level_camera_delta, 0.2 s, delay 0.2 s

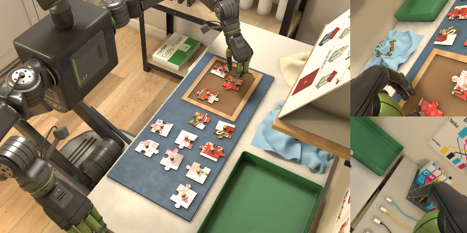R -206 784 344, 0 100 0, 86 0 -50, 96, tips 15 -12 123, 21 106 124, 4 106 125, -13 107 122, -28 104 102. L 220 920 974, 0 100 0, -53 0 85, 26, tips 15 -26 125, 24 -67 125, 6 -68 125, -10 -40 66, -22 -39 59. Base. Camera 1010, 0 77 64, 100 0 0

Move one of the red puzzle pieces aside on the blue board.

R500500500500500500500 L507514509500500500499t500500500i500500500m500500500r500500500l500500500 B500500500
